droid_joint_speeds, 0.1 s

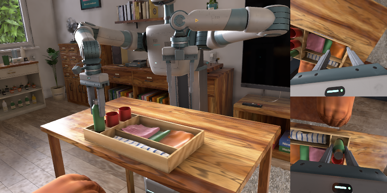R joints 103 0 -112 63 -70 78 59, 697 21 124, 1 0 -100, -1 -100 0, 45. L joints 107 63 -96 119 102 -92 -94, 505 306 211, 1 0 -100, -49 87 0, 70. Torso joints 607. Base. Camera 1294 797 460, -73 -62 -28, -64 77 -6

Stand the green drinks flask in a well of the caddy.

[-0.01, 0.02, -0.01, 0.03, -0.01, -0.02, 0.01, 0.68, 0.00, 0.00, 0.00, 0.00, 0.00, 0.00, 0.00, 0.46, 0.000, 0.000, 0.000, 0.00]
